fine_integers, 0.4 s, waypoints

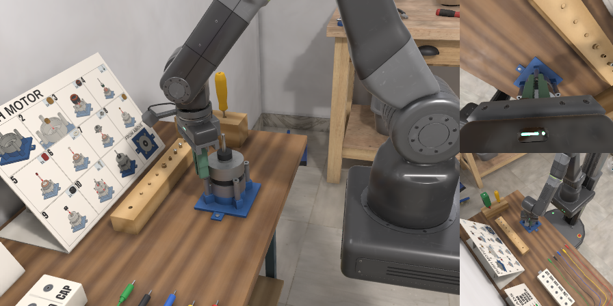R 466 -6 95, 0 0 -100, 66 -75 0, 7. Camera 178 674 579, 27 -81 -52, -96 -27 -7
46565,-552,9476,29388,10982,-8,722

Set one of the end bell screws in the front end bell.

46540,-542,9446,29390,10985,-25,2221
